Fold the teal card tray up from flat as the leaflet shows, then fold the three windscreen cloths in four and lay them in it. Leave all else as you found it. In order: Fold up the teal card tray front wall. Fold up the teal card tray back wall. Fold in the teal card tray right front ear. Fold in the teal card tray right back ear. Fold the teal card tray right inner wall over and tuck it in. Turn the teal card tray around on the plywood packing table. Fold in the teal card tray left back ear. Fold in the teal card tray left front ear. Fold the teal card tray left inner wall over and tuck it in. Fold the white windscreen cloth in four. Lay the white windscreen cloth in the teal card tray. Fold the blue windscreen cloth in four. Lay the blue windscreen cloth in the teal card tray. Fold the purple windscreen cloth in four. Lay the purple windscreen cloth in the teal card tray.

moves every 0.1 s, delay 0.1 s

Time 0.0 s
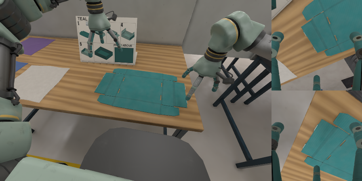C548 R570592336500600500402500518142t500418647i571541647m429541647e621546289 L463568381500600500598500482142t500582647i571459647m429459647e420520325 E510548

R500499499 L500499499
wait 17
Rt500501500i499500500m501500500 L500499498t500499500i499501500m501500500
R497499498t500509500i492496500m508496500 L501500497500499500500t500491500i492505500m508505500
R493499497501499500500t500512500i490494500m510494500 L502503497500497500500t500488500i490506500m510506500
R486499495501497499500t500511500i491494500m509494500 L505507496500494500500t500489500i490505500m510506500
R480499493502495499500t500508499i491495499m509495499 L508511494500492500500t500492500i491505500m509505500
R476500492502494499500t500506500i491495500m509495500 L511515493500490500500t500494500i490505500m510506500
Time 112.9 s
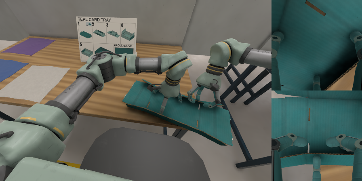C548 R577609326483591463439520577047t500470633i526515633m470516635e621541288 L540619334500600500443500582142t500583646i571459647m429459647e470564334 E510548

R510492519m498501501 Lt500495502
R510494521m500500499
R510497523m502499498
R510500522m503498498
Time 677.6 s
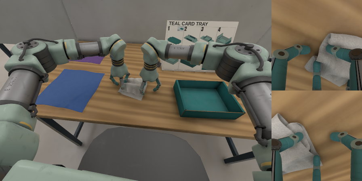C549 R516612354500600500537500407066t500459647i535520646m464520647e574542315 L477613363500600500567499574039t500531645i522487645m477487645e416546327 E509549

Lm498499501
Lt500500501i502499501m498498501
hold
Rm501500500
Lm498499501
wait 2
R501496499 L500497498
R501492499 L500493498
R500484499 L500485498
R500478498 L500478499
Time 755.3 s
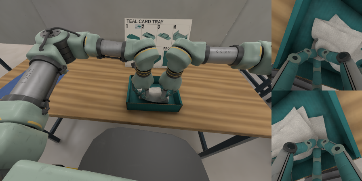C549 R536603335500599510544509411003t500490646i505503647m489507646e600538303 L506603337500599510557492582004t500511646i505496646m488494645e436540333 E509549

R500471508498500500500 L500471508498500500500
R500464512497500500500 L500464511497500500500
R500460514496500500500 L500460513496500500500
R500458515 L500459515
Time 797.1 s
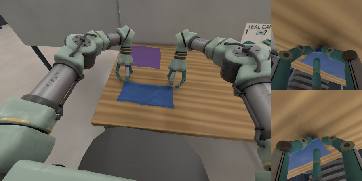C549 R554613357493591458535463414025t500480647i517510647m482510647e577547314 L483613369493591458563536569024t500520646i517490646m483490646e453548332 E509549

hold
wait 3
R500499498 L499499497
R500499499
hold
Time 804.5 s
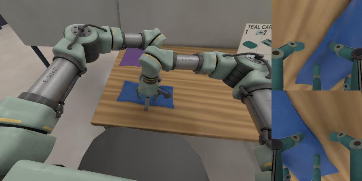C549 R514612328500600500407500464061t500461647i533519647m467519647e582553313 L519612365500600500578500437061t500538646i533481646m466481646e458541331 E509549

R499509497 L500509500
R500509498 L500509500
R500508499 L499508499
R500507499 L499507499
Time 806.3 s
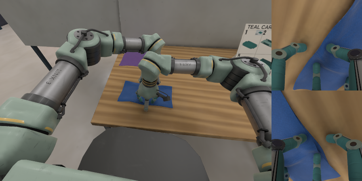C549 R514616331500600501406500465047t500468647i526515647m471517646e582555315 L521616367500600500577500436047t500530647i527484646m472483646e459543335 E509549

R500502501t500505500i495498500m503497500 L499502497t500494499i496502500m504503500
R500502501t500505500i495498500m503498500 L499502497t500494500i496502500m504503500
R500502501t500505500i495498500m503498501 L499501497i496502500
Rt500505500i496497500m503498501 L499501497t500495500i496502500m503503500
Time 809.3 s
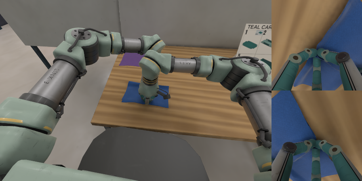C549 R515616334500600500406500465000t500491645i501500647m491503645e582555315 L520616365500600500577500436002t500509646i505497647m490495646e458543335 E509549

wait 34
R500499499 L499500499
R500497499 L499498499
R500492499 L499493499e500501500
R500486499 L500487499e502498500
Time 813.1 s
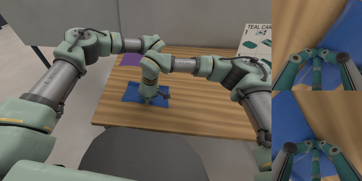C549 R515616334500600500406500465000t500491645i500501647m490502645e582555315 L520616365500600500577500436002t500510646i505497647m490495646e458543335 E509549

R500479499 L500479499
R499473498 L500472498
R499466498 L500466498
R500461498 L500461498
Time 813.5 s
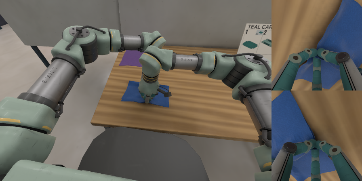C549 R514611331500600500407500464000t500491645i500501647m490502645e582551313 L519611362500600500578500437002t500510646i505497647m490495646e456539331 E509549

R500457499 L500457499
R500455499 L499454499
R500454499 L500453499
R500454499 L499454498
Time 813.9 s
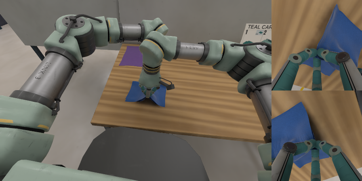C549 R514599331500600500407500464000t500491645i500501647m490502645e582542312 L519599362500600500578500437002t500510646i505497647m490495646e456531329 E509549

R500455499500497500500 L499455499500497500500
R502457499500494500500 L497457499500494500500
R504459498500490500500 L495459499500490500500
R506462498500488500500 L493462499500488500500
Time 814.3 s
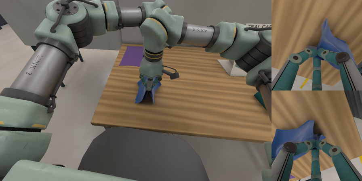C549 R514586331500600500408500461000t500491645i500501647m490502645e581532311 L519586362500600500580500440002t500510646i505497647m490495646e457523327 E509549

R508468498500486500500 L492468499500486500500
R509474499500484500500 L492474499500484500500
R510479500500482500500 L491479500500482500500
R511482502500480500500 L491482499500480500500
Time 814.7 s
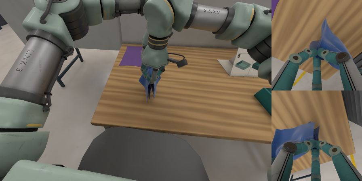C549 R517576330500600500415500448000t500491645i500501647m490502645e583526308 L517576362500600500588500452002t500510646i505497647m490495646e456518325 E509549

R512484503500479500500 L491484500500479500500
R513486504500479500500 L491486499500479500500
R514487505500479500500 L490487499500479500500
R515488507500479500500 L490488499500479500500
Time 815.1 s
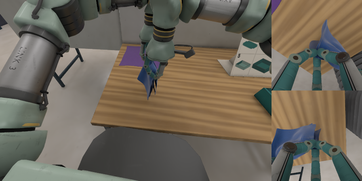C549 R520572332500600500428500431000t500491645i500501647m490502645e585522306 L514572362500600500596500471002t500510646i505497647m490495646e454516325 E509549

R515489508500479500500 L490489499500479500500
R515490509500479500500 L491490499500479500500
R515490509501479500500 L491490498500479500500
R514491510500479500500 L492491498500479500500
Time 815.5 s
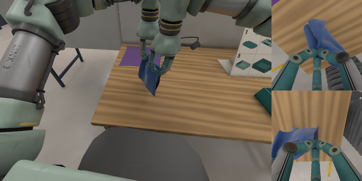C549 R525569334500600500444500417000t500491644i500501647m490502645e588519304 L511569362500600500600500493002t500510646i505496647m490495646e452515324 E509549

R514491510501479500500 L493491498500479500500
R513492511500479500500 L494492498500479500500
R512493511501479500500 L495492498500479500500
R511493511500479500500 L496493498500479500500
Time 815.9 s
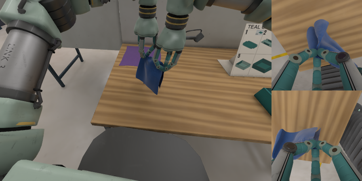C549 R529567338500600500463500407000t500491644i500501647m490502645e589517302 L509567362500600500599500515002t500510646i505496647m490495646e450513324 E509549

R510493511501479500500 L497493497500479500500
R510493512500479499500 L498494497500479500500
R509494513500479499500 L498494496500479500500
R509494513500479499500 L498494496500479500500
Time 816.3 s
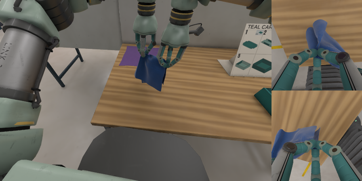C549 R533565342500600500485500401000t500491644i500501647m490503645e589515301 L508565362500600500593500536002t500510646i505496647m490495646e449513323 E509549

R508494514500479500500 L498494496500479500500i476515480
R508494515501479500500 L498494496500479500500
R508494516501479500500 L499494496500479501500e501503500
R508495517501479500500 L499495495500479501500
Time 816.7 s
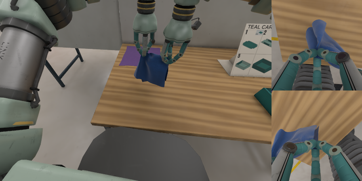C549 R535564346500600500506500400000t500492644i500501647m490503645e588513301 L508563361500600500583500555002t500509646i505496647m490495646e449512323 E509549

R508495517500479500500 L499495495500479500500
R508496518500479500500 L499496495500479500500
R507496518500479500500 L498496495500479500500
R506496518501480500500 L498497495500480500500
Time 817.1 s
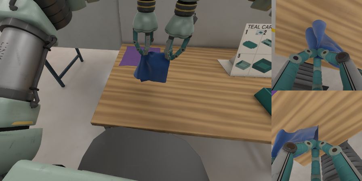C549 R538562352500600500528500404000t500492644i500501647m490503645e586512301 L508562360500600500569500572002t500509646i505496647m489495646e448512323 E509549

R504497515501484500500 L499497495501484500500
R503497511501488500500 L499498496501488500500
hold
R501499502500496500500 L499499498500496500500
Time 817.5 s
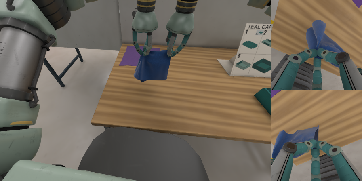C549 R539562357500600500543501410000t500492644i500501647m490503645e583512302 L508562359500600500556500583002t500509646i504496647m489495646e447512323 E509549

hold
hold
L500499499
hold
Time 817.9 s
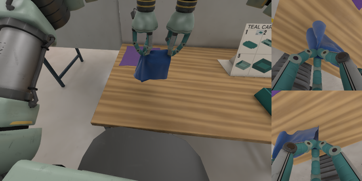C549 R539562357500600500545500411000t500492644i500501647m490503645e583512302 L508562359500600500554500584002t500509646i504496647m489495646e447512323 E509549

hold
hold
hold
hold
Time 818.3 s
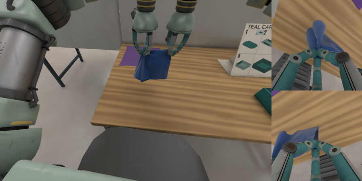C549 R539562357500600500545500411000t500492644i500501647m490503645e583512302 L508562359500600500554500584002t500509646i504496647m489495646e448512323 E509549

hold
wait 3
R498496497 L498496497
R497493495 L497493495500501500500t500488492i483511485m517508488
R493487491500501500500 L493487493t500503497i501500495m502500496
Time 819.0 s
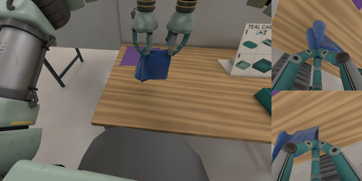C549 R539562357500600500545500411000t500492644i500501647m490503645e583512302 L507561359500600500554500584002t500509646i504496647m489495646e447512323 E509549

R490482487500502500500 L490482490500502500500t500517500i517491499m488492500
R487478485500503500500 L487478488500502500500t500520502i521489501m485490502
R485477484 L485476486500503500500t500517502i521489502m484490503
R484476484500503500500 L485476486500503500500t500507501i510494501m492495502
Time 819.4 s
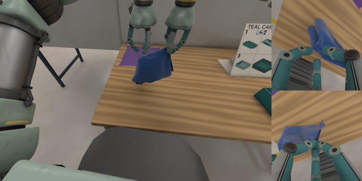C549 R536556353499600500543500410000t500492644i500501647m490503645e582508300 L504556356500600500556500583037t500528647i522487646m477487646e444508321 E509549

R484476484500503500500 L484476487500503500500t500501500i503498500m498498500
R483476484500503500500 L483477488500503500500
R482476484500503500500 L482477488500503500500
R481478485 L481478488500503500500
